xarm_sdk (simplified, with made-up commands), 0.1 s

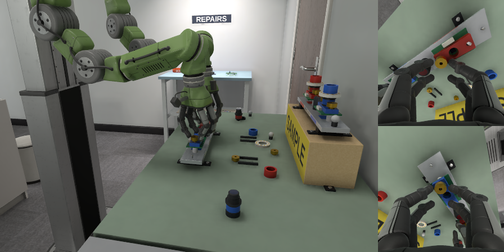R 511 -202 89, 5 10 -99, -88 48 0, 29, tips 18 -22 147, 18 23 147, -18 22 147, -18 -22 146. L 517 -57 89, 10 -7 -99, 58 81 0, 28, tips 19 22 147, 18 -22 146, -18 -22 146, -18 22 146. Base. Camera 647 -929 366, -21 92 -33, 98 21 -2
right.set_servo_cartesian([511.1, -201.6, 89.3, 180.0, 6.5, -118.8])
right.set_gripper_position(196)
right.move_thumb(18.3, -22.3, 147.2)
right.move_index(18.4, 22.7, 146.8)
right.move_middle(-18.4, 22.3, 146.6)
right.move_ring(-18.4, -21.8, 146.4)
left.set_servo_cartesian([517.4, -57.4, 88.7, -179.8, 6.9, 144.3])
left.set_gripper_position(191)
left.move_thumb(18.7, 22.0, 146.6)
left.move_index(18.4, -22.4, 146.3)
left.move_middle(-18.4, -21.5, 146.1)
left.move_ring(-18.4, 22.4, 146.2)
base.move(0.0, 0.0, 0.0)

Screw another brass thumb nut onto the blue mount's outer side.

right.set_servo_cartesian([503.5, -199.0, 89.5, 179.8, 7.0, -90.9])
right.move_thumb(18.3, -22.4, 147.1)
right.move_index(18.4, 22.4, 146.7)
right.move_middle(-18.4, 22.4, 146.5)
right.move_ring(-18.4, -22.1, 146.5)
left.set_servo_cartesian([520.7, -49.4, 87.9, -179.9, 6.9, 174.3])
left.set_gripper_position(192)
left.move_thumb(18.7, 22.2, 146.6)
left.move_index(18.4, -22.3, 146.3)
left.move_middle(-18.4, -21.8, 146.1)
left.move_ring(-18.4, 21.7, 146.1)
